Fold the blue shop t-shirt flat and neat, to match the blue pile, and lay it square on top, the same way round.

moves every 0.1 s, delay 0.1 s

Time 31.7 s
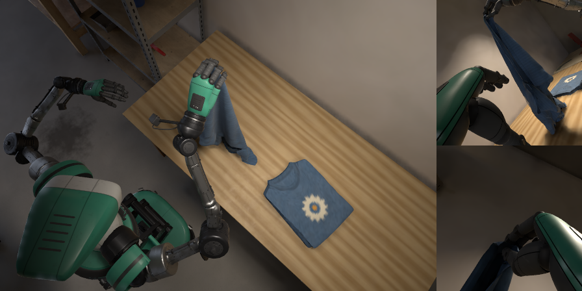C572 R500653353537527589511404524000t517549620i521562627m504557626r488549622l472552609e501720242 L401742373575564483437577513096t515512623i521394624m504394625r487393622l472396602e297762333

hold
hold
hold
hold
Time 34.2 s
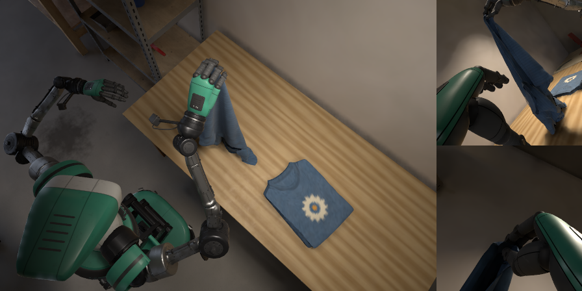C572 R500653353537527589511404524000t517549620i521562627m504557626r488549622l472552609e501720242 L401742373575564483437577513096t515512623i521394624m504394625r487393622l472396602e297762333

hold
hold
hold
hold
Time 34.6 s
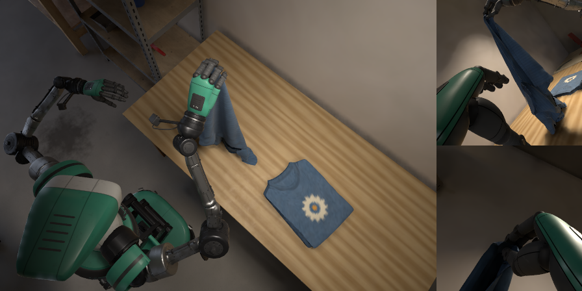C572 R500653353537527589511404524000t517549620i521562627m504557626r488549622l472552609e501720242 L401742373575564483437577513096t515512623i521394624m504394625r487393622l472396602e297762333

hold
hold
hold
hold
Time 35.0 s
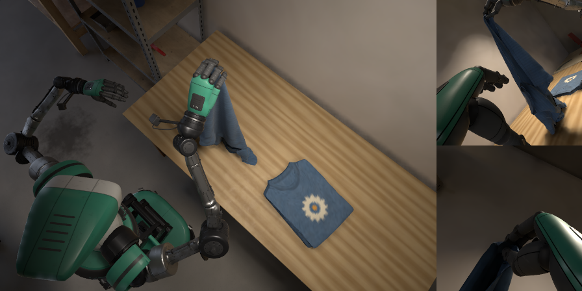C572 R500653353537527589511404524000t517549620i521562627m504557626r488549622l472552609e501720242 L401742373575564483437577513096t515512623i521394624m504394625r487393622l472396602e297762333

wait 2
L503500500498500500500
L506501500496500501500t500499500i500501500r500501500e503501504
L510501500492499502500m500501500e504500506
L514501500490498502500r500501500l500501501e505500507
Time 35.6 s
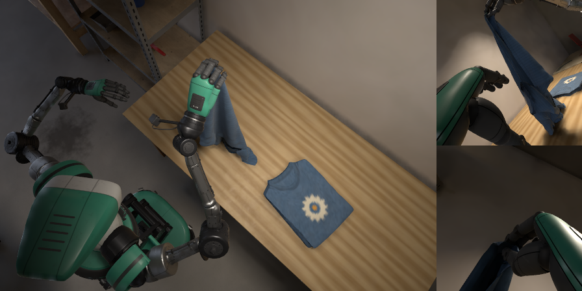C572 R499653353537527589511404524000t517549620i521562627m504557626r488549622l472552609e501720242 L403742373574564481436577510096t515511623i521395624m504394625r487394622l472396602e298762333

L518503500487498502500e506499508
L519503500485498502500t500499500i500501500m500501500r500501500e507498509
L520503500484498503500e506495509
L520503501485497503500t500499501i500501501m500502500r500502500l500501500e506494509
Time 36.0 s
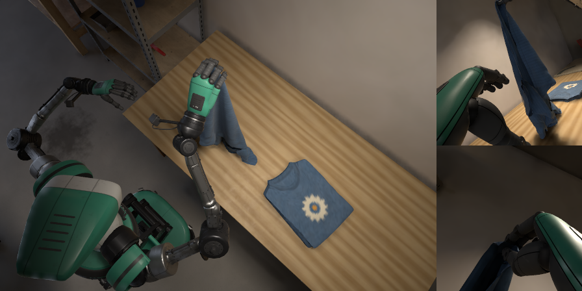C572 R499653353537527589511404524000t517549620i521562627m504557626r488549622l472552609e501720242 L410743372573562470434575494096t515510623i521396624m504395625r488395622l472397603e300762337

L521503501485497503500r500501500e506493509
L520504501484497502500t500499501i500501501m500502500r500501500l500501500e505492508
L520503500484497502500e505490508
L520503500485498503500t500498500i500502500m500501500r500501500l500500501e506487509
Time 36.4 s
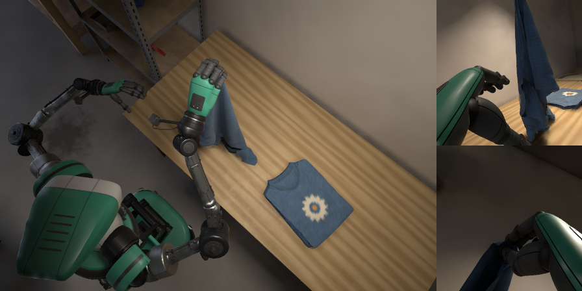C572 R500654353537527589511404524000t517549620i521562627m504557626r488549622l472552609e501720242 L419744372572557459432569475096t515510624i521397625m504397625r488396622l472398603e303758341

L520502500485498503500m500501500e508485510
L520503500485497502500m500501500r500502500l500501501e508484509
L517504500487497502500t500496501e506487506
Re501501500 L513503501490498502500t500491503i500498500m500502501r500501500e506495506
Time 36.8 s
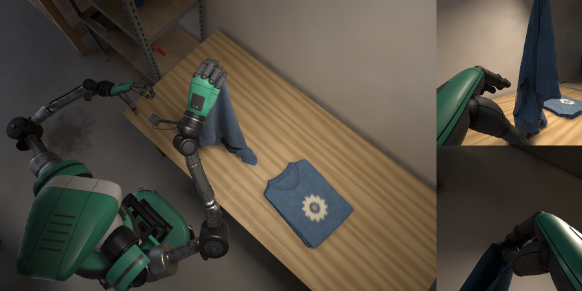C572 R500653353537527589511404524000t517549620i521562627m504557626r488549622l472552609e501720242 L427745372571549450430559459093t515508624i521403627m504398625r488398622l472398604e306752345

L510502502491498501500t500500501i500494498m500501500r500501500e507503505
L513502502490498501500t500497501i500498499m500502500
L517502500487498502500t500504498i500499499r500501500l500501500
L520505499485498503500t499500500i500502501e516524510
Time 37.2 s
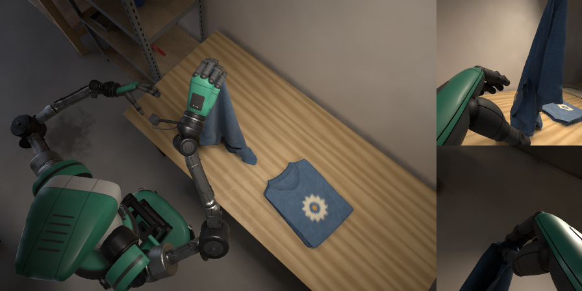C572 R499653353537526589511404524000t517549620i521562627m504557626r488549622l472552609e501719242 L433746372571543444430551450089t515503626i521399626m504400625r488399622l472399604e309752347

L521504500484497503500t500494501i500505501m500503500r500501500l500501501e516521509
L521504501484497503500t500499500i500502500m500501500r500501500
L520502500485497502500t500495500i500503500m500502500r500502500
L519503499485498502500t500505499i500497499l500499500
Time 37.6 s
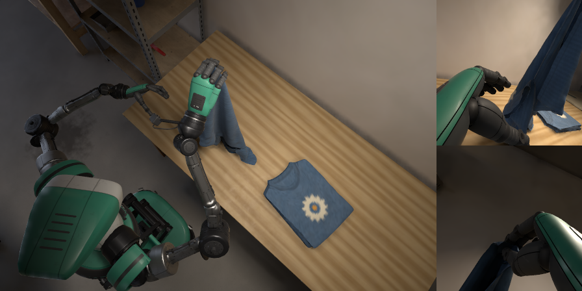C572 R500654353537527589511404525000t517549620i521562627m504557626r488549622l472552609e501720242 L442748372571533438429534438084t515501626i521403626m504402625r488400622l472400605e316761351

L520504499485498502500t500497500i500502500m500503500l500501501
L520504500484497503500t500504499i500498499m499500500r500501500l500501500
L520504500484497503500t500497500i500501500m500501500r500501500l500502501
L519503500485497502500t500504499i500499500m500499500
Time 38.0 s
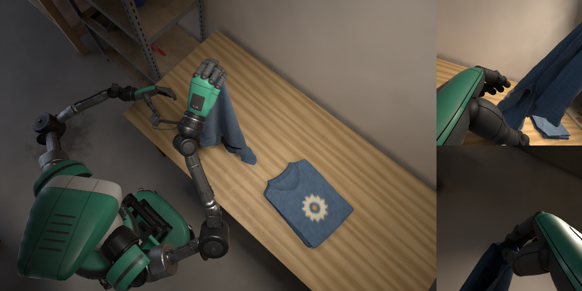C572 R500654353537527589511404524000t517549620i521562627m504557626r488549622l472552609e501720242 L450749372572521434430517430084t515502625i521403626m504403625r488402621l472402605e322764354

L517503499487498502500t500502499r500501500l500498499
L513502499490498502500t500502500i500501500l501501500
L509502500493499501500i500501500
L505501500496499501500
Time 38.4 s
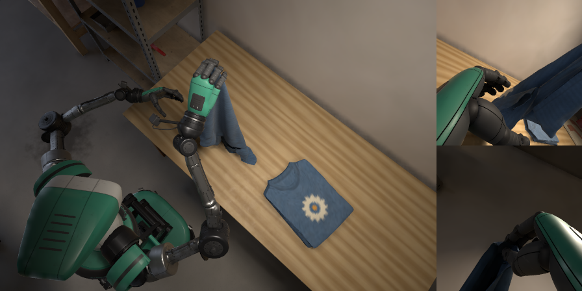C572 R500654353537527589511404524000t517549620i521562627m504557626r488549622l472552609e501720242 L457750372573512433432503427086t515504625i521403626m504403625r488402621l472402605e327765357

Lt500499500l500502501
hold
hold
hold
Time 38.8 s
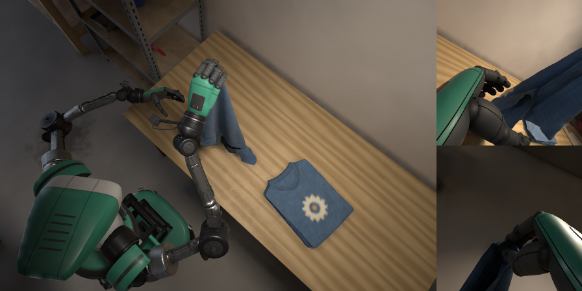C572 R499653353537527589511404524000t517549620i521562627m504557626r488549622l472552609e501720242 L457750372573510433432500426085t515503625i521404626m504403625r488402621l472404606e328765357

hold
Ll500499500
hold
Ll500499499
L500500498
L499500495
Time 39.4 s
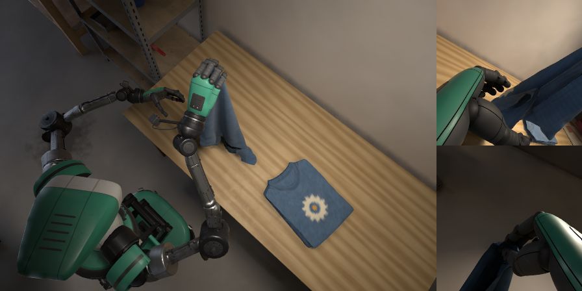C572 R500653353537527589511404524000t517549620i521562627m504557626r488549622l472552609e501720242 L457750372573511433432500426085t515503625i521404626m504403625r488402621l473404607e328765357

L498500491i500499500r500501500
L497499487t500495501i500502500m500502500l499497499
L496500484t500501500i500499500m501500500r500501500
L497500481499500499500t500494501i500503501m500502500
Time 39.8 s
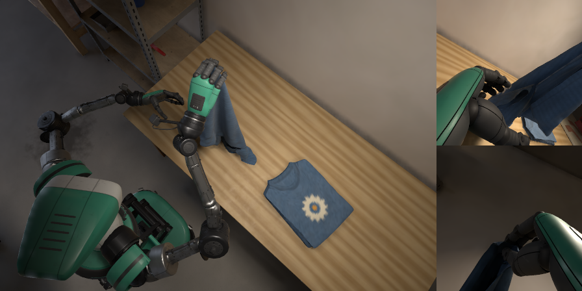C572 R500654353537527589511404524000t517549620i521562627m504557626r488549622l472552609e501720242 L457750368573511433432501426082t515501625i521404626m504404625r488403621l473405607e326764356

L499500479t500503499i500499500m500501500r500501500l500499500
L501499480t500499500i500501500
L503499482t500490501i500505500m500503500r500502500l500501500
L506500485t500500499i500501499m500501500
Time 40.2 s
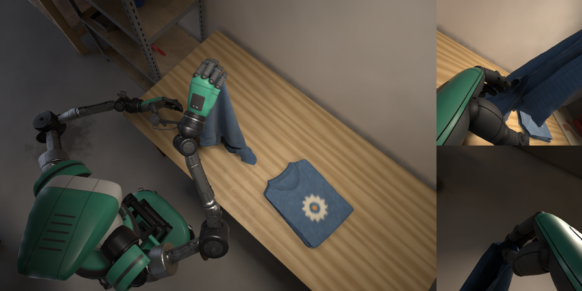C572 R500653353537527589511404524000t517549620i521562627m504557626r488549622l472552609e501720242 L457750360573509433432500426081t515501625i521405626m504405625r488404621l472403606e323762355

L509500487t500495500i500501500m500502500
L511500488t500507499i500498500m500499500
L513500489t500504499i500499500l501502501
L516500489m500499500
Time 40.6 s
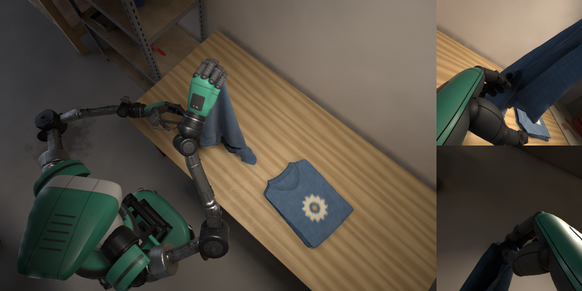C572 R500654353537527589511404524000t517549620i521562627m504557626r488549622l472552609e501720242 L460750355573510433432500426078t515498625i521406626m504406625r488405621l472404606e325761357

L518500490e515492508
L518500491l500499500e515493507
L517500493e516494506
L517500494
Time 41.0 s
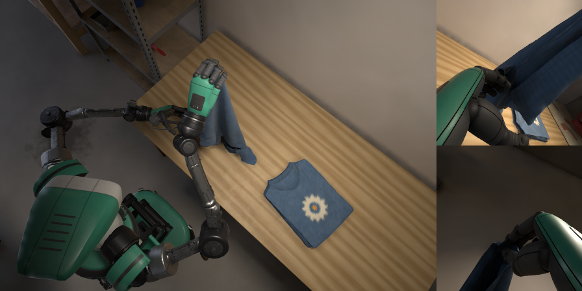C572 R500653353537527589511404524000t517549620i521562627m504557626r488549622l472552609e501720242 L468751351573510433432500426080t515501624i521406626m504406625r488405621l473405607e331759360

L517500497
L517501500
L516501502
L515500504
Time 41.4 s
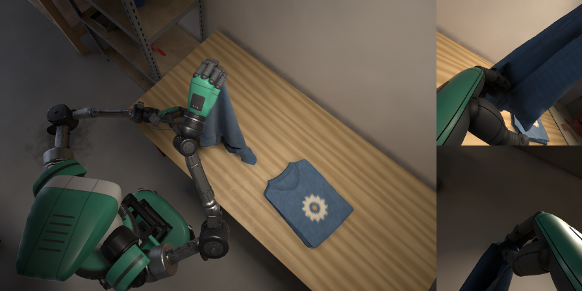C572 R500654353537527589511404524000t517549620i521562627m504557626r488549622l472552609e501720242 L475751350573510433432500426081t515501624i521406626m504406625r488405621l473405607e338759362

L513500504
L509500504
L506499503
L503499502
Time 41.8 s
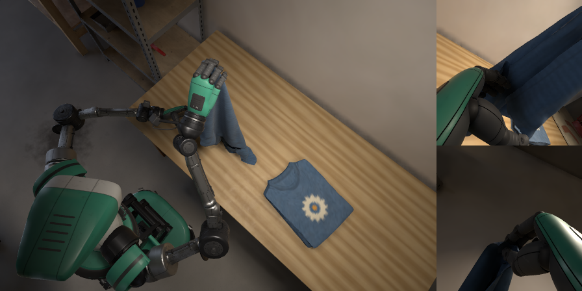C572 R500654353537527589511404524000t517549620i521562627m504557626r488549622l472552609e501720242 L480751351573510433432500426081t515501624i521406626m504406625r488405621l473405607e344760363

hold
hold
hold
hold
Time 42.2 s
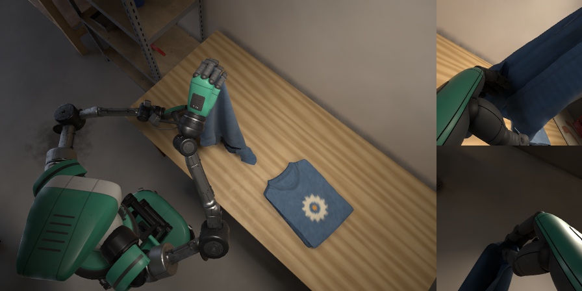C572 R500653353537527589511404524000t517549620i521562627m504557626r488549622l472552609e501720242 L481751351574510433433500426081t515501624i521406626m504406625r488405621l473405607e345760363

hold
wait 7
L501499499r500499500l500499500
L503499498t500501500i500499500m500499500r500498500l500499499
L506499497
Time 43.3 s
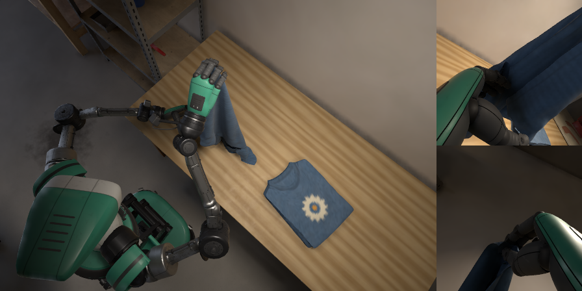C572 R500654353537527589511404524000t517549620i521562627m504557626r488549622l472552609e501720242 L481751351574510433433500426081t515501624i521406626m504406625r488405621l473405607e345760363

L508499495t500502500i500498500m500498500r500498500l499497499
L509498493
L509498492e510499502
L509499492
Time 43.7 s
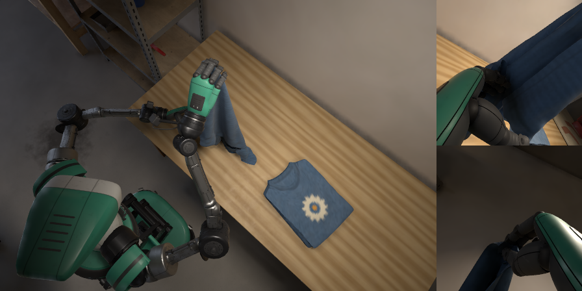C572 R500654353537527589511404524000t517549620i521562627m504557626r488549622l472552609e501720242 L484751350574510433433500426084t515503624i521404626m504404625r488403621l472404607e348760363

L509499491
L508499491
L506499491
L504499493
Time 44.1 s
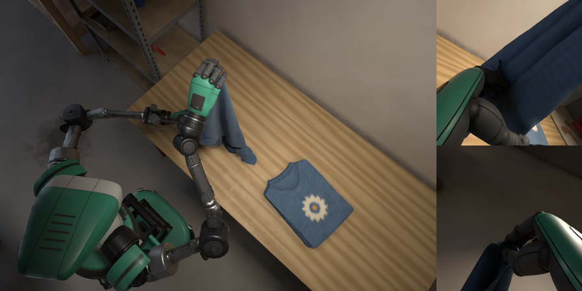C572 R500653353537527589511404524000t517549620i521562627m504557626r488549622l472552609e501720242 L488750346574510433433500426085t515503624i521403626m504404625r488403621l472402606e352762363

L503499495
hold
hold
hold
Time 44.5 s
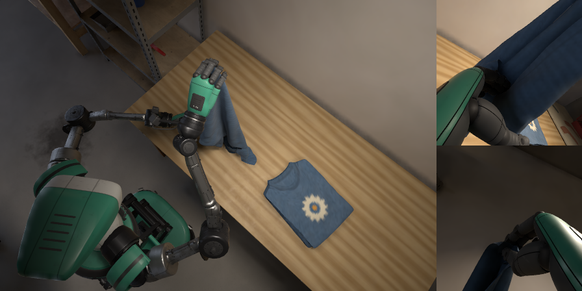C572 R500653353537527589511404524000t517549620i521562627m504557626r488549622l472552609e501720242 L489750344574510433433500426085t515503624i521403626m504404625r488403621l472402606e354764363

hold
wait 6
L501499498m500499500
L503499497t500501500i500499500m500498500r500499500l500499499
L505500496500501501500
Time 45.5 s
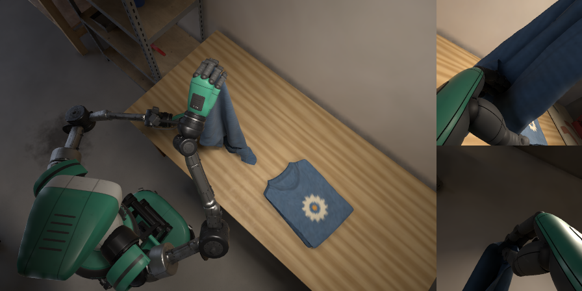C572 R500653353537527589511404524000t517549620i521562627m504557626r488549622l472552609e501720242 L489750344574510433433500426085t515503624i521403626m504403625r488403621l472402606e354764363

L506500496t500502501i500498500m500498500r500498500l500498499
L507499495
L508500494t500502500i500498500m500498500r500498500l500496498
L508500494m500499500
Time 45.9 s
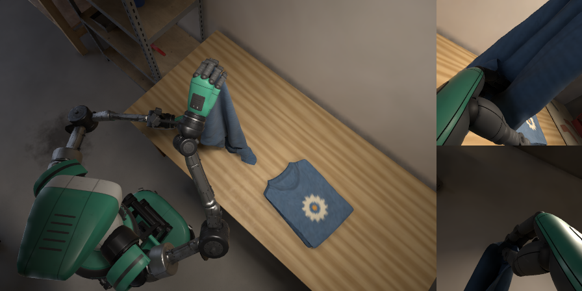C572 R500654353537527589511404524000t517549620i521562627m504557626r488549622l472552609e501720242 L492750342573510433432500426090t515506625i521401626m504401625r488401622l472402606e357765363

L507500494m500499500
L505499496r500499500
L503499497
hold
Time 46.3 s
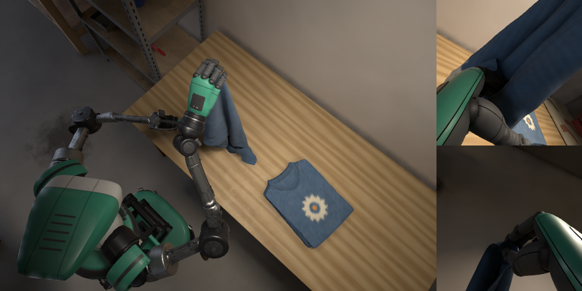C572 R500654353537527589511404524000t517549620i521562627m504557626r488549622l472552609e501720242 L495750340573510433432500426092t515507624i521400626m504400625r488400622l473402606e360766362

hold
L500500500
hold
hold
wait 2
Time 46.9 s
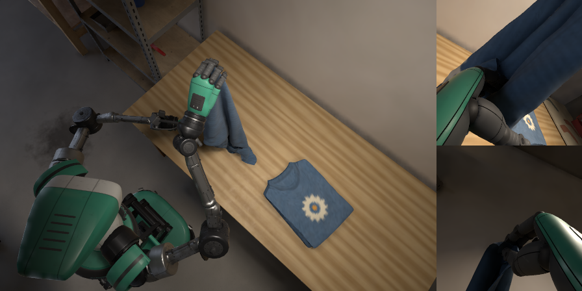C572 R500654353537527589511404524000t517549620i521562627m504557626r488549622l472552609e501720242 L495750340573510433432500426092t515507624i521400626m504400625r488399622l473402606e361767362

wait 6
Lt500498500i500502500r500503500l499500500
Lt500493502i500503501m500502500r500506500l499502501
L500499499t500499500i500501500m500501500r500501500l499499500
Lt500495501i500502500m500501500r500503500l500501500
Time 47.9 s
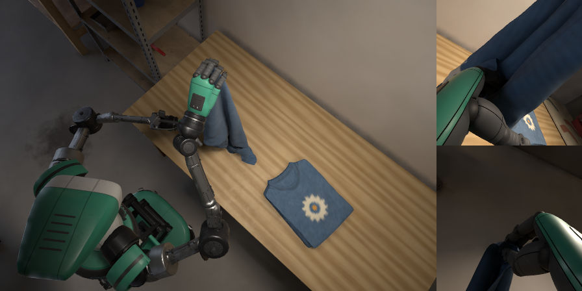C572 R500654353537527589511404524000t517549620i521562627m504557626r488549622l472552609e501720242 L495750340573510433432500426089t515504625i521402626m504400625r488402622l472404606e361767362

Lt501486501i500507501m500503500
Lt501474501i500512502m500506501
Lt500503499i500501499m500503500l500499500
Lt500505499i500498499m500502500r500503500l500502501
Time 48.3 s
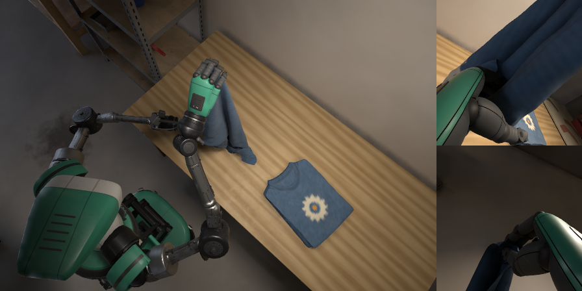C572 R500653353537527589511404524000t517549620i521562627m504557626r488549622l472552609e501720242 L495750340573510433432500426069t515490626i521409627m504404626r488405622l472405607e361767362

Lt499515498i500492498m500500499r499500500l500499500
Lt500504499i500499500r500501500l500501501
Lt500492500i500506500m500503500r500504500l500503501
Lt500500499i500503500m500502500r500502500l500501501
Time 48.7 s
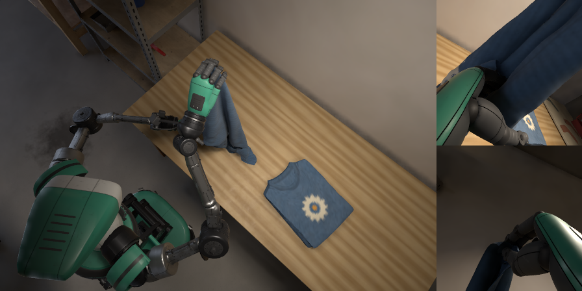C572 R500654353537527589511404524000t517549620i521562627m504557626r488549622l472552609e501720242 L495750340573510433432500426078t515499625i521405626m504406625r487406622l472404607e361767362

L501500499t500493500i500503500m500504500r500504500l500504501
Lt500505499i500499499m500501500r500499500l500501500
Lt500501500i500502500m500503500r500501500l500501501
Lt500498500i500501500m500501500r500504500l500501500
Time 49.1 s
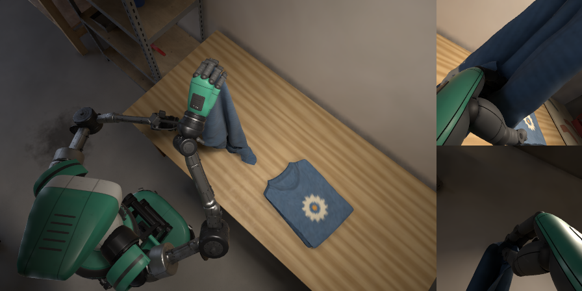C572 R500654353537527589511404524000t517549620i521562627m504557626r488549622l472552609e501720242 L495750340573510433432500426069t515493625i521410626m504409625r487410622l473411609e361767362

Lt500499500r500501500l499500500
L500499499t500497500i500502500m500501500r500505500l500503500
Lt501484499i500509500m500506500r500504500l500503500
Lt500499500i500503500m500503500r500501500l501500500
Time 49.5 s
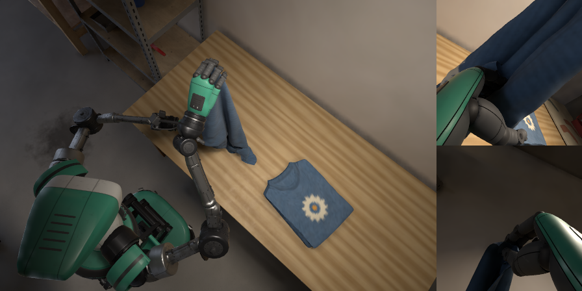C572 R500653353537527589511404524000t517549620i521562627m504557626r488549622l472552609e501720242 L495750340573510433432500426068t515493625i521411626m504410625r487412622l472412609e361767362

Lm500502500r500499500l500499500
Ll500498500
hold
hold
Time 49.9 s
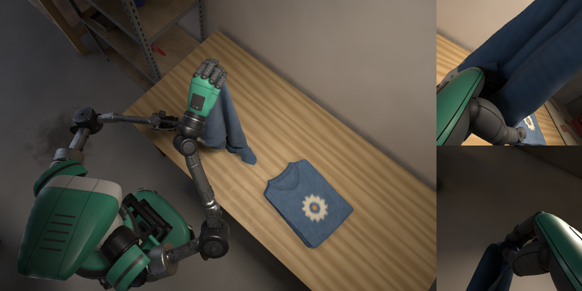C572 R500654353537527589511404524000t517549620i521562627m504557626r488549622l472552609e501720242 L495750340573510433432500426062t515491625i521414626m504414625r487414622l473412609e361767362

Lr500503500l500504500
Lt500493500i500503500m500502500r500506500l500506500
Lt500500499i500501500m500501500r500501500l500501500
Lt500495500i500503500m500502500r500503500l500502500
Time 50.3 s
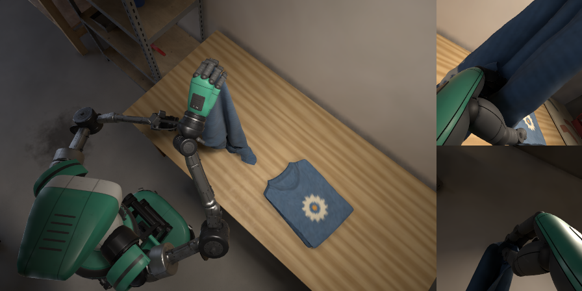C572 R500654353537527589511404524000t517549620i521562627m504557626r488549622l472552609e501720242 L495750340573510433432500426062t515491625i521415626m504414625r487416622l473415609e361767362

Lt501485498i500509499m500506499r500504500l500504500
L500500499t500497500i500503500m500504500r500502500l500502500
Lt500493499i500504500m500503500r500505500l500504500
Lt500493499i500505500m500504500r500506500l500505500
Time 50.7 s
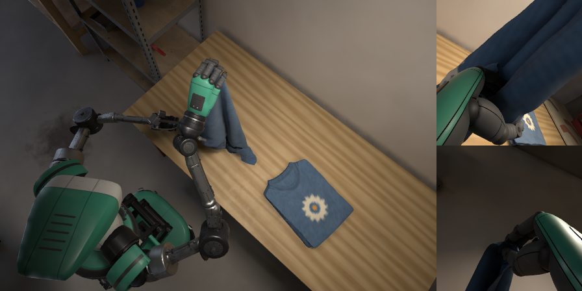C572 R500653353537527589511404524000t517549620i521562627m504557626r488549622l472552609e501720242 L495750340573510433432500426045t516480624i521422625m504419625r488420622l473419609e361767362

hold
L500499499t500492499i500505499m500504499r500504500l500504500
Li500504500m500504500r500504500l500504500
Lt500498500r500504500l500504500
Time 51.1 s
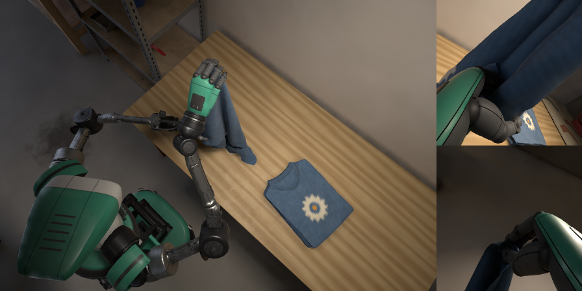C572 R500654353537527589511404524000t517549620i521562627m504557626r488549622l472552609e501720242 L496750340573510433432500426034t516473623i521426625m504423625r488426622l472424609e361767362

Lt500499500i500502500m500503500r500504500l500504500
Lt501492499i500505499m500505500r500503500l500503500
L501500499i500505499r500503500l500503500
Lt500497500i500503500
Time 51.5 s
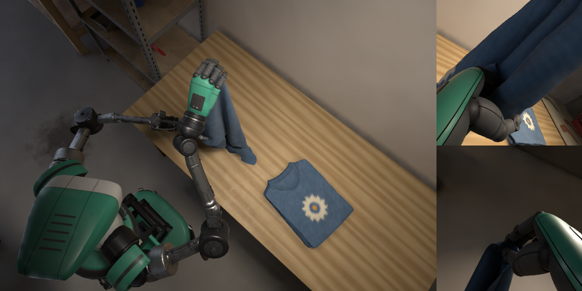C572 R500654353537527589511404524000t517549620i521562627m504557626r488549622l472552609e501720242 L496750339573510433432500426026t516470623i521430625m504428625r488431622l472429609e361767362

Lm500502500r500503500l500503500
Lt499504501r500503500l500503500
L499499500r500503500l500503500
Lt499503501
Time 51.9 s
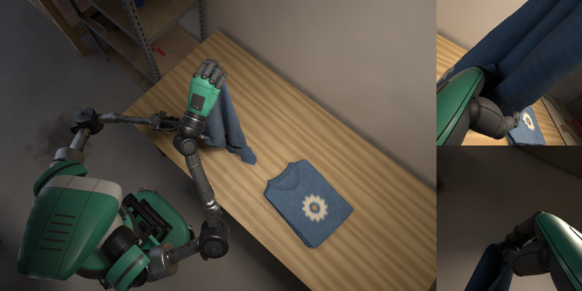C572 R500654353537527589511404524000t517549620i521562627m504557626r488549622l472552609e501720242 L496750339573510433432500426020t516467623i521433625m504431625r488434622l472432609e362768362

Lt500503501i500499500
Ll500501500
L500499499t500502501r500501500
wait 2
L499499500
hold
L498499501i500500501
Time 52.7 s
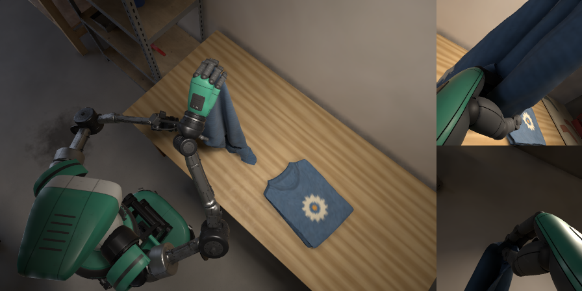C572 R500654353537527589511404524000t517549620i521562627m504557626r488549622l472552609e501720242 L496750339573510433432500426025t515472624i521432625m504432625r488437622l472434609e362767362

L494500503t500502500i500499501m500499501r500497500l500498500
L491500505t500503500r500495500l500495500
L490501506500500499500t500503500r500494500l500494500e489495502
L492500505t500501500i500501500m500501500r500497500l500497500e490495501
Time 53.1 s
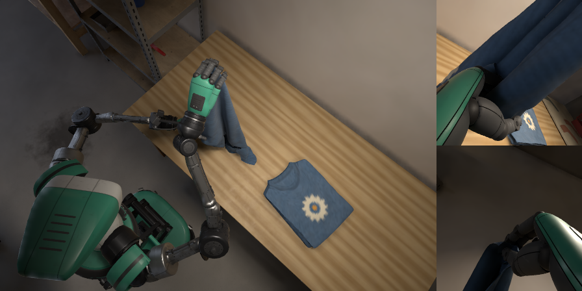C572 R500654353537527589511404524000t517549620i521562627m504557626r488549622l472552609e501720242 L493750341573510433432500426028t515474624i521432626m504431626r488433622l472431609e359767362

L494500503e493496501
L496499502t500495500i500505500m500505500r500505500l501506500e495497501
L497501501i500506500m500505500e497499500
Lt500495500i500506500m500505500r500505500l500505500e498500500
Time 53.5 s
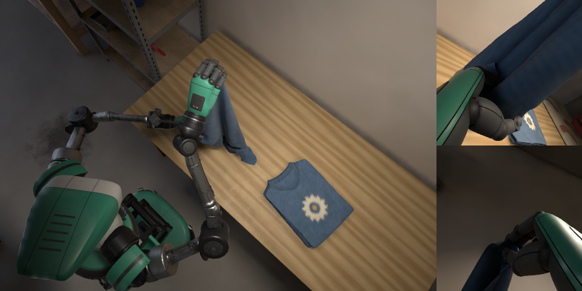C572 R500654353537527589511404524000t517549620i521562627m504557626r488549622l472552609e501720242 L491751342573510433432500426023t515472624i521434626m504434626r488434622l472432610e356765363

L499499500t500496500i500506500m500506500r500505500l500506500
Lt500496500i500506500m500505500r500505500l500506500
Lt500496500i500506500m500506500r500505500l500506500
Lt500496500i500507500m500506500r500505500l500506500
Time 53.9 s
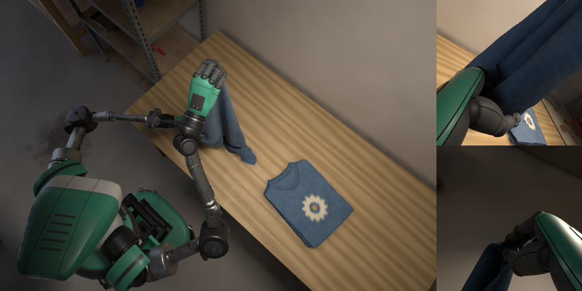C572 R500654353537527589511404524000t517549620i521562627m504557626r488549622l472552609e501720242 L491751342573510433432500426011t515467624i521442626m504440626r488440622l472440610e356765363

Lt500496500i500507500m500506500r500505500l500506500
Lt500495500i500507499m500506500r500505500l500506500
Lt500495500i500507498m500506499r500505500l500506500
Lt500494499m500506499r500505500l500505499
